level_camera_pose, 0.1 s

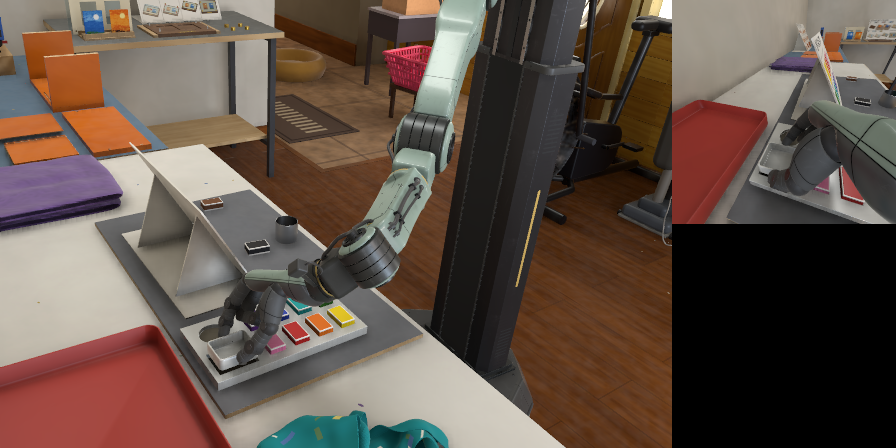R -118 634 775, -48 81 -33, -56 0 83, 29, tips 19 23 148, 19 89 150, 8 54 76, -14 52 68. Base. Camera 689, 3 47 88, 100 -6 0
R471658444452581467444500583029t500500500i500500500m500500500r500500500 B500500500

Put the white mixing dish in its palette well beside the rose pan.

R471660444452581467443500583014t501513498i502488498
